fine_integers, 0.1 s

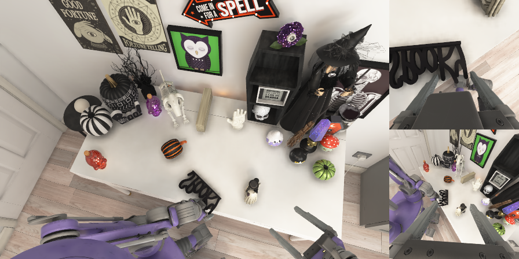R 363 -59 471, -12 76 -64, 99 14 -2, 80. L 193 156 18, 28 7 -96, 25 -97 0, 80. Camera 190 -41 1213, 12 42 -90, 87 -49 -11
36347,-5914,47088,-15565,-17848,-7174,8000,19299,15607,1822,-30472,-3906,-4558,8000

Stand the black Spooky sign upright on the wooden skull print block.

36326,-5927,47068,-15561,-17847,-7172,8000,19357,15525,1422,-30475,-3898,-4541,8000
